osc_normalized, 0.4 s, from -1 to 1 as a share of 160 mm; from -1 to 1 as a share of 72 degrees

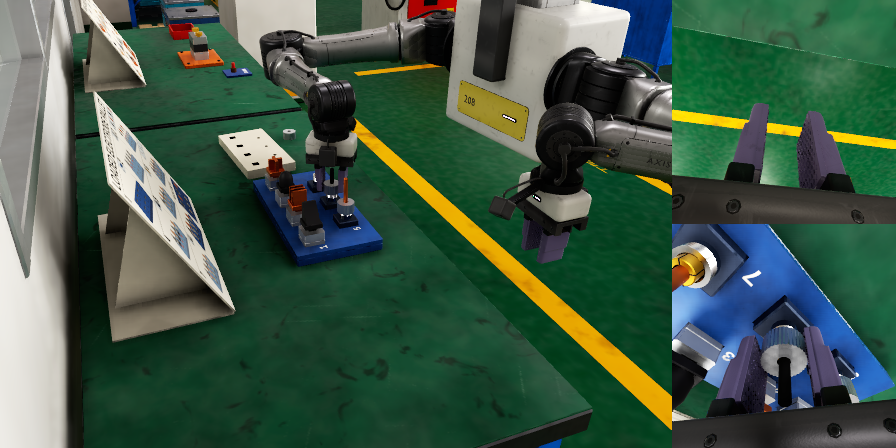R 421 -77 74, 0 0 -100, -77 63 0, 33. L 322 390 150, 0 0 -100, -14 -99 0, 27. Base. Camera 951 906 630, -42 -76 -51, -88 48 0

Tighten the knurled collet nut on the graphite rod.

[0.000, 0.000, 0.000, 0.000, 0.002, -0.525, 0.99, 0.000, 0.000, 0.000, 0.000, 0.000, 0.000, 0.44, 0.000, 0.000, 0.000]
